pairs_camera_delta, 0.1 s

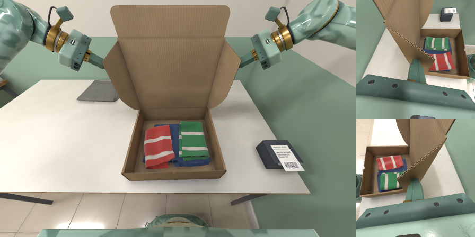R 206 -191 435, -71 29 64, -1 -92 40, 0. L -244 -183 426, 71 28 64, 1 91 -41, 0. Base. Head 0 49. Camera 565, 0 -66 -75

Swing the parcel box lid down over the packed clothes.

R: position x=-7 y=+4 z=-2 rotation rx=+0.0 ry=-0.1 rz=+0.0 grip=+1 | L: position x=+9 y=+4 z=-2 rotation rx=+0.0 ry=+0.1 rz=+0.0 | base forward=+0 left=+0 turn_left=+0.0
